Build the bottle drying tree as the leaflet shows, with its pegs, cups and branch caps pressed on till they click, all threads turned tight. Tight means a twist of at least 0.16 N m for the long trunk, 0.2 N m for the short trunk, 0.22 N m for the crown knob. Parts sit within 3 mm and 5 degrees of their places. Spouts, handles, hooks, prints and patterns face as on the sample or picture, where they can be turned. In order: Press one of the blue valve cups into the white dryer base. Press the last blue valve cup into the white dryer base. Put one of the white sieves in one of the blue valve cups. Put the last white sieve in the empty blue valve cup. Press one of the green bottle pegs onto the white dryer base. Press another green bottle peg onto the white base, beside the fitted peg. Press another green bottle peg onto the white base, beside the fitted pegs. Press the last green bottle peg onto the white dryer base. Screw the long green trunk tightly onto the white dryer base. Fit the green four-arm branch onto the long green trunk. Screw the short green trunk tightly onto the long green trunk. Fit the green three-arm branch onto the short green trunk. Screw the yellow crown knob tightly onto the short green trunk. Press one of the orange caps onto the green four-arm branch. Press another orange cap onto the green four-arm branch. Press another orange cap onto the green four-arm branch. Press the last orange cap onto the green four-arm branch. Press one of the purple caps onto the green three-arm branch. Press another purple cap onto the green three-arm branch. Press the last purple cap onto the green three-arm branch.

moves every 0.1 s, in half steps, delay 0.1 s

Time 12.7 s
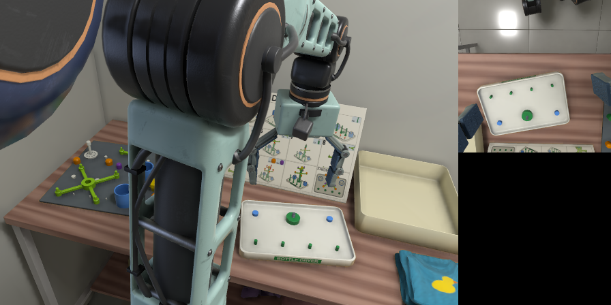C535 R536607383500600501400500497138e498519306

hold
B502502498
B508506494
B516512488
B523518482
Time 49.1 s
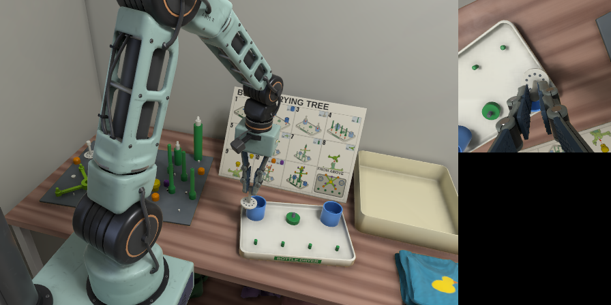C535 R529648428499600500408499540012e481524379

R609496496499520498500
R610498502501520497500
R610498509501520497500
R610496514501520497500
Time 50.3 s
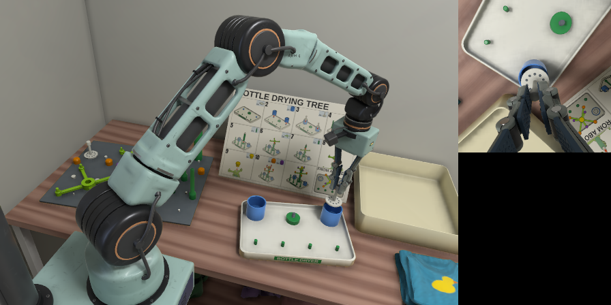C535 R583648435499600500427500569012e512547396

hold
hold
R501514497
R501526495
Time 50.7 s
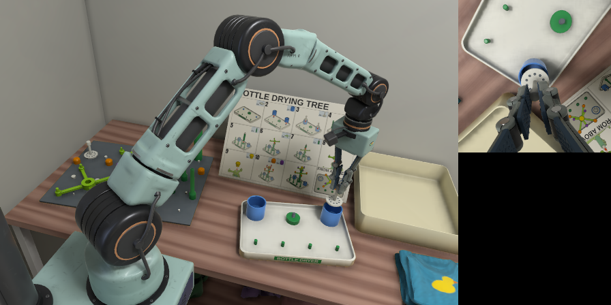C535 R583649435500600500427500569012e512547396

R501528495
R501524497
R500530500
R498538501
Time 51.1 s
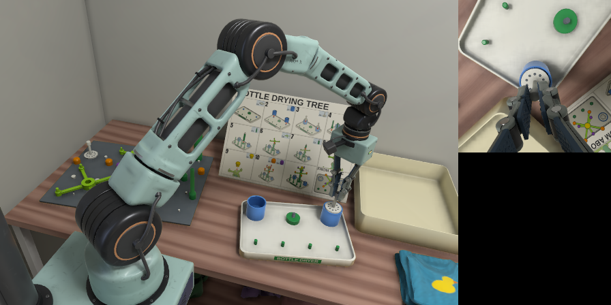C535 R583656434500600500427500569012e513549397

R500538500
R500530500501500497500
R500518500
R498506501500500500500
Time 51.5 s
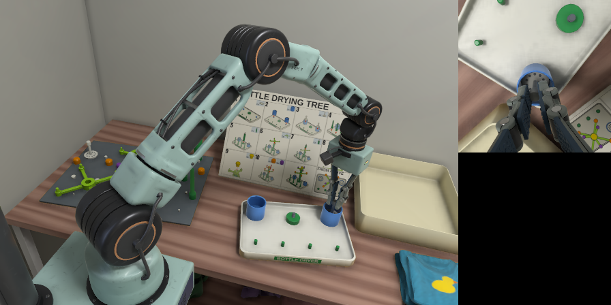C535 R583662434501600500427501569012e514551398

hold
hold
R500502500500500500514
hold
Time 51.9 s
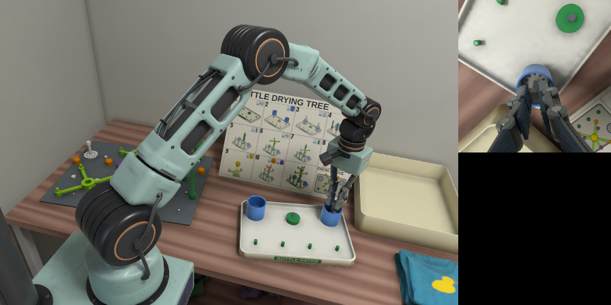C535 R583662434500600500427500569014e514551398

hold
hold
R500494500
R498472501
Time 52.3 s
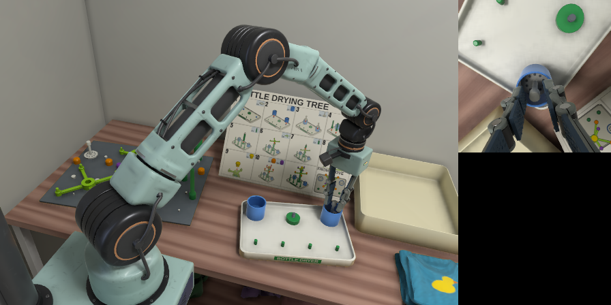C535 R583662434500600500427500569027e514551398

R493448504500498500500
R466440513500494500500
R434446523500490500500
R412464531500486500500
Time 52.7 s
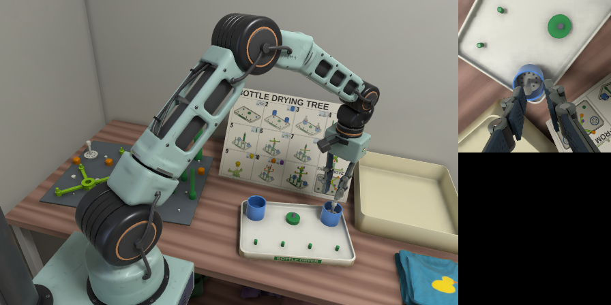C535 R575651437501600500424500565027e507544396

R399480537499484503500
R396490536499482503500
R396492536500482500500
R394492537500484500500
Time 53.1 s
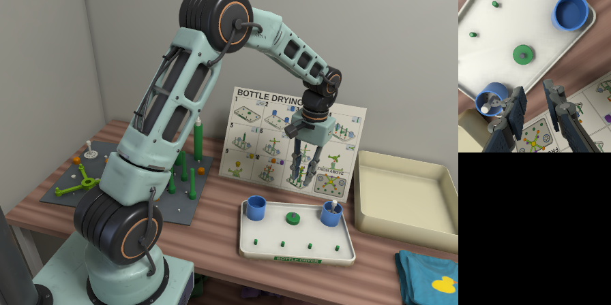C535 R552647445501600500416500555027e494535394

R397494538498484501500
R397494538499482503500
R394492537499482503500
R396492536501484502500
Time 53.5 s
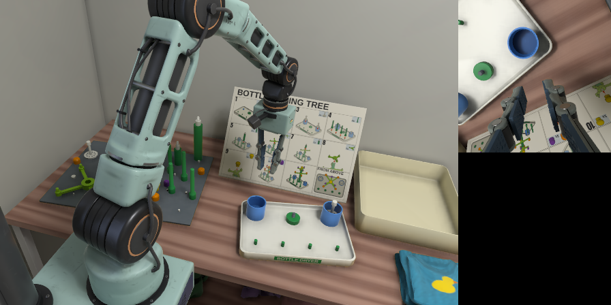C535 R529646453501600500410501543027e484531393

R397494538501484502500
R397494538500482500500
R397494538498482501500
R394492537499482503500
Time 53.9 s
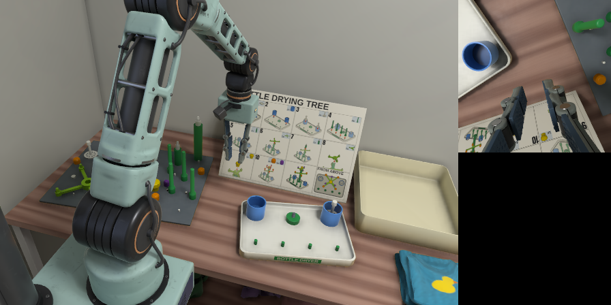C535 R506644461501600500405501531027e476529393

R397492538501484502500
R397494538500484500500
R394498537500482500500
R394500537501482502500
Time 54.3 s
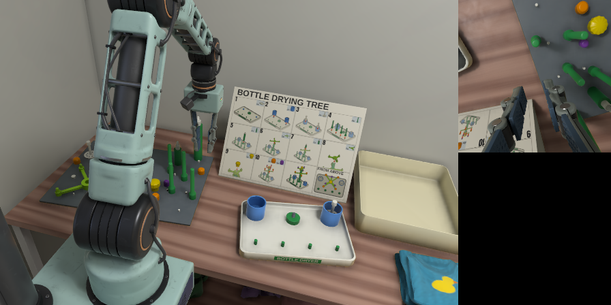C535 R483643469501600500402501518027e469529395

R396500536501484502500
R395502539500484500500e462514527
R395504539500482500500e462518530
R394506537501482502500e464520530
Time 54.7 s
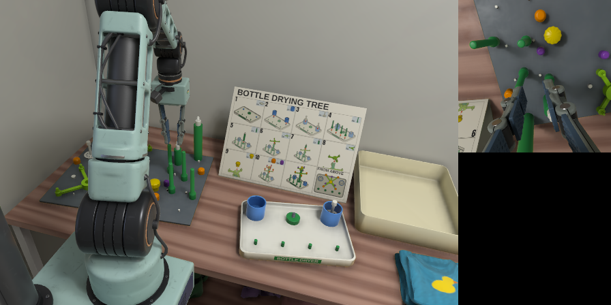C535 R459643478501600500400501505027e461532401

R397508538501482502500
R399516537501484502500
R398524535500484500500
R398526535500482500500
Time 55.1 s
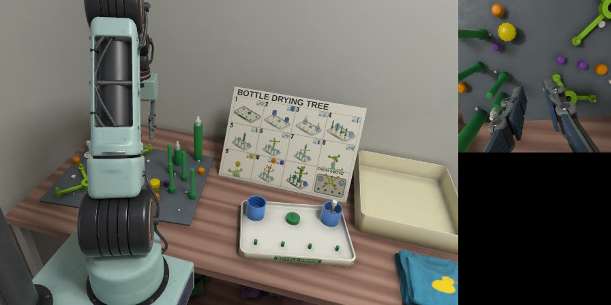C535 R436647486501600499400500492027e453539409

R399526537501482502500
R397526538501482502500
R399526537503484501500
R398528535503484501500
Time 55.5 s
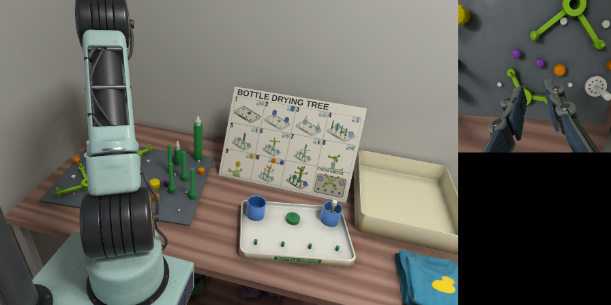C535 R414652494500600499402500479027e443550418

R399526534501484502500
R407526532501484502500
R424524529503488501500
R441524521503490501500
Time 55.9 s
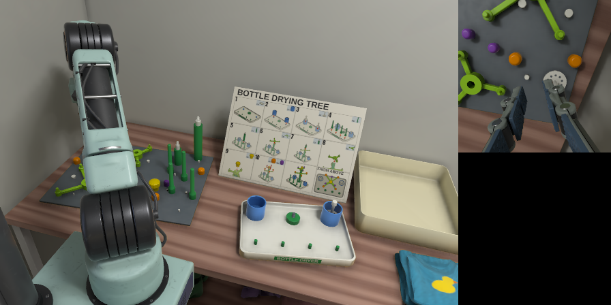C535 R394658500500600499405500468027e432565425

R458522516500492500500
R479514508
hold
hold
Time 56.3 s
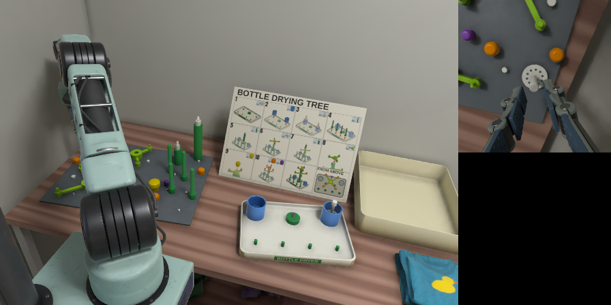C535 R388661502501600499406500465027e428572428

hold
R500514500501500502500
R503526501
R503532501501500502500
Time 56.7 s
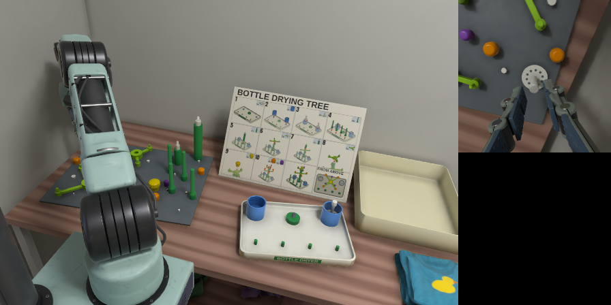C535 R388664503500600500406500465027e428572428

R500528500
R499516498
R500504500
hold
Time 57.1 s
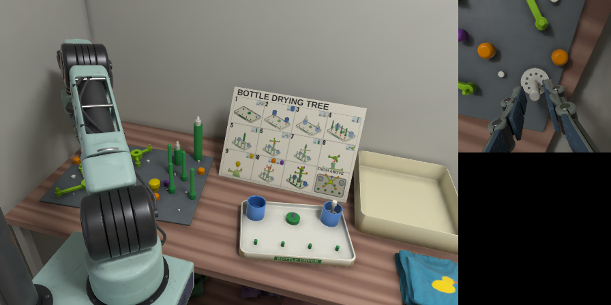C535 R388667502499600500406499465027e428573428

hold
R500500500500500500474
hold
hold
hold
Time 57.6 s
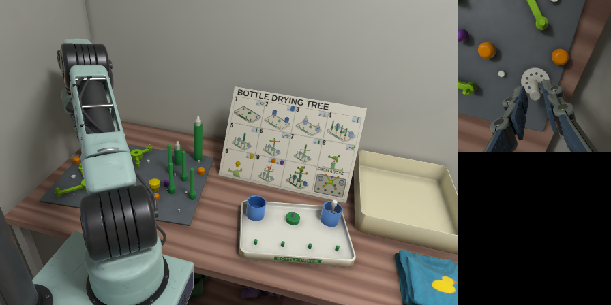C535 R389668503499600500406499465014e428573428

hold
hold
R500498500
R500484500
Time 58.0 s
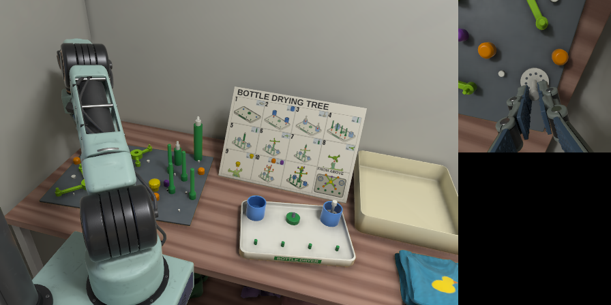C535 R389667502499600500406499465012e428573428

R502470499
R520468491500504500500
R543474479499510498500
R568468469499512498500
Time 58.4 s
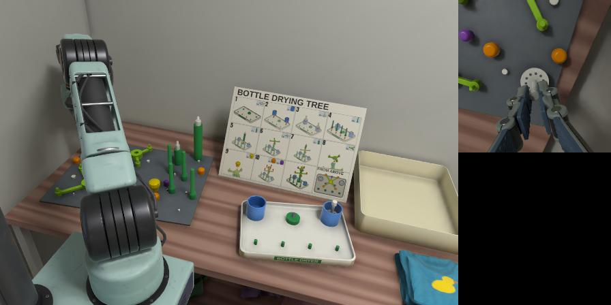C535 R391662501500600500406500467012e431565426

R583464463499514498500
R588462460498518501500
R591462458498518501500
R593462457497518499500
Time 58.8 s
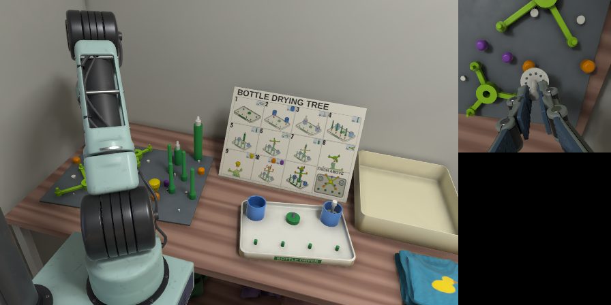C535 R409654493499600501402499479012e442548417

R591462458497518499500
R593462457499518498500
R593462457499516498500
R593462457497516499500
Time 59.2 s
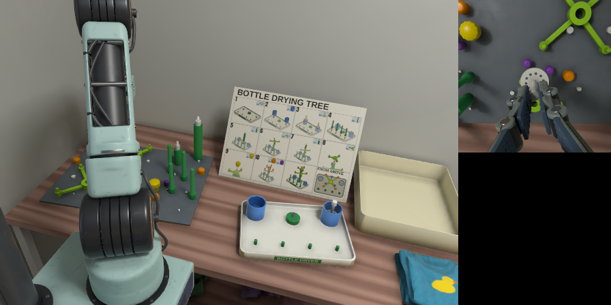C535 R430646483500600501400500492012e452536406

R591464458497518499500
R591464458497518499500
R593464457499518498500
R591472458499516498500
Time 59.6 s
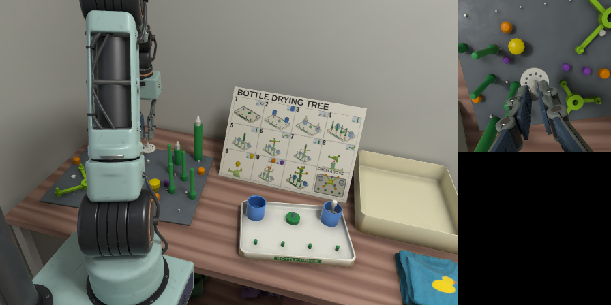C535 R450638473500600500400500505012e459528394

R593482457499518498500
R596490455498518501500
R598494454498518501500
R599498455499518498500
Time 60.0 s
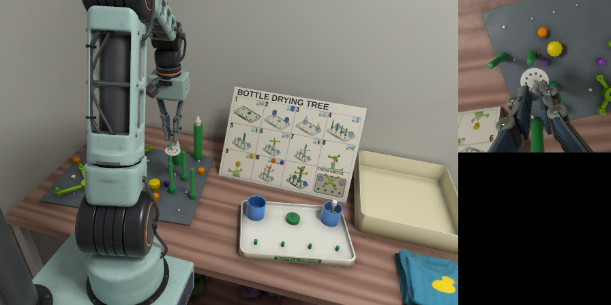C535 R471634464499600500402499519012e465524385

R599500455499518498500
R596504455499518498500
R596508455499520498500
R594520454499518498500
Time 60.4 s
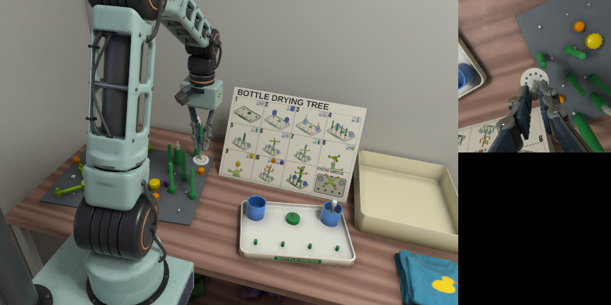C535 R493635454500600500405500532012e469523381

R593528457500518500500
R593532457500518500500
R593532457499518498500
R582530461499514498500
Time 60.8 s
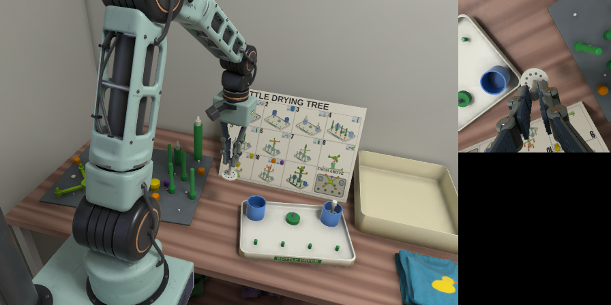C535 R514641444499600500411499545012e475524383

R568528466499512498500
R550526475501510497500
R535522484501508497500
R518514492
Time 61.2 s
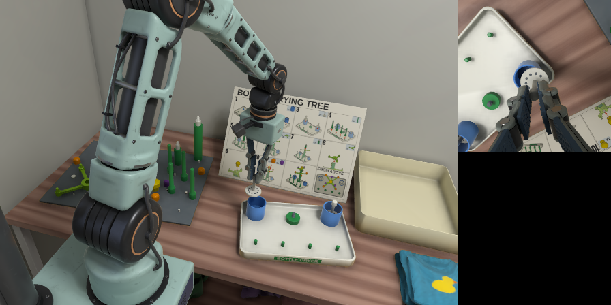C535 R528647437500600500415500553012e480526385

R505504497500500500500
hold
hold
R499514503
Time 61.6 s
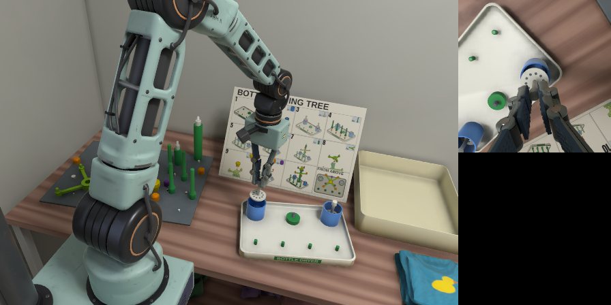C535 R529648437500600500416500554012e481527385

R499526503
R498528501
R497524499
R500530500
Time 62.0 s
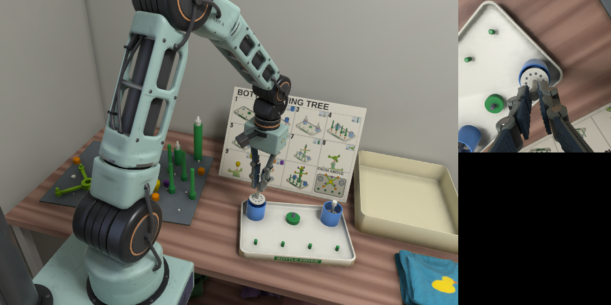C535 R529653437500600500416500554012e482528388

R500538500
R500538500
R500530500
R500518500
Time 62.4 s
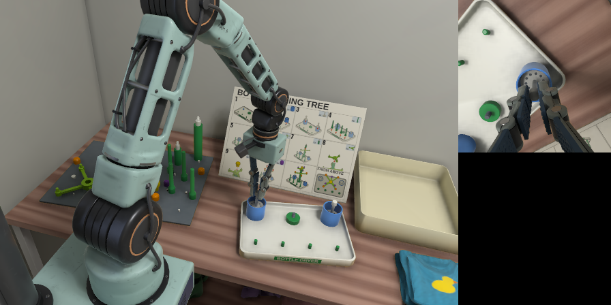C535 R529661437500600500416500554012e485531392

hold
hold
hold
R499500498500500500513
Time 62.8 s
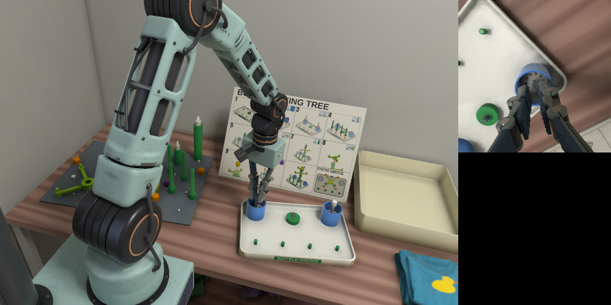C535 R529662437500600500416500554012e485531393

hold
hold
hold
R501488502
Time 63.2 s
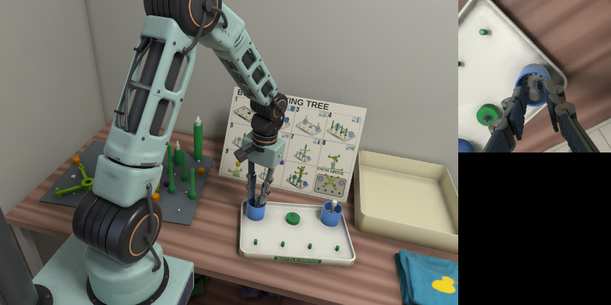C535 R529662437500600500416500554026e485531393

R501466502
R487448505500496500500
R461442513500492500500
R437450523500486500500
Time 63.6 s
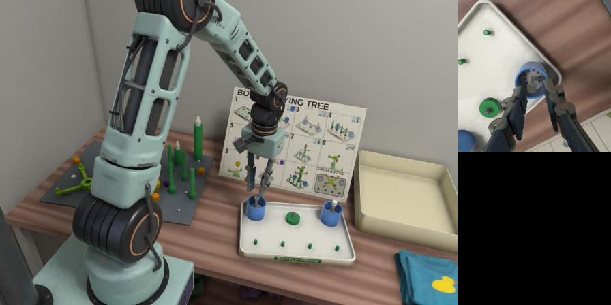C535 R525652439500600501414500551026e480527387

R422466530498482501500
R413476533498480501500
R408480533500480500500
R408482533500480500500
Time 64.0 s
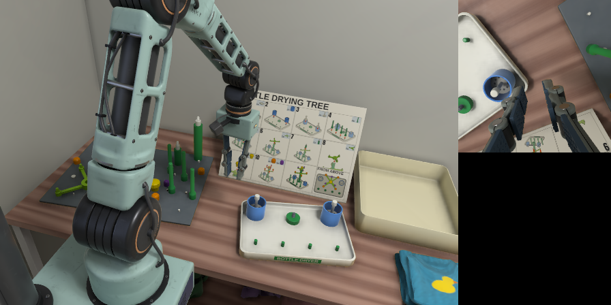C535 R506646445501600500408501538026e473524383

R409486535501480502500
R417494533499480503500
R429506526498484501500
R445514521500488500500
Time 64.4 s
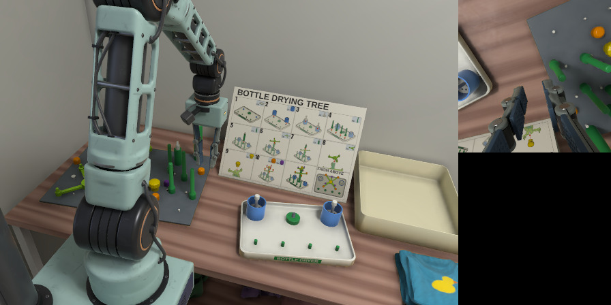C535 R488645452501600499403501525026e468524384

R458518516501490502500
R473514509501494502500
R489506504
R498500501
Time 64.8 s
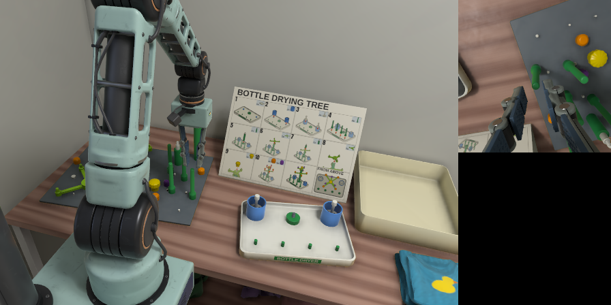C535 R482648454500600500402500520026e467525386

hold
hold
hold
R499514498
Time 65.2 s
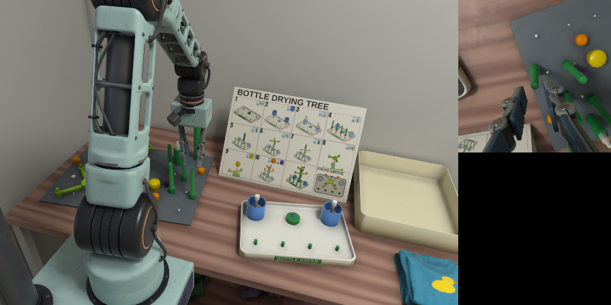C535 R482647454500600500402500520026e467525386

R499528498501498502500
R499540498
R499550498
R499560498
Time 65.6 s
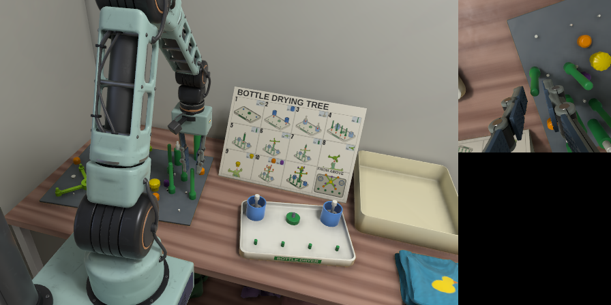C535 R481656454499600500402499519026e468527391

R500566500
R502558499
R502548499
R500538500
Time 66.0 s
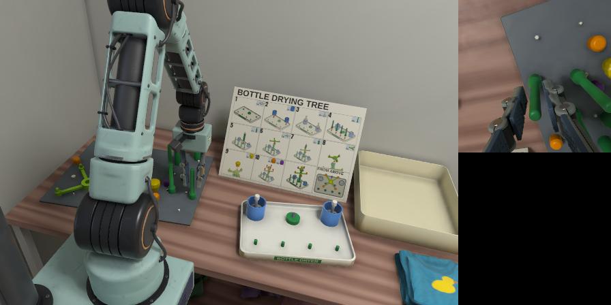C535 R482669454499600500402499519026e470532399

R500528500
R500514500
hold
R500500500
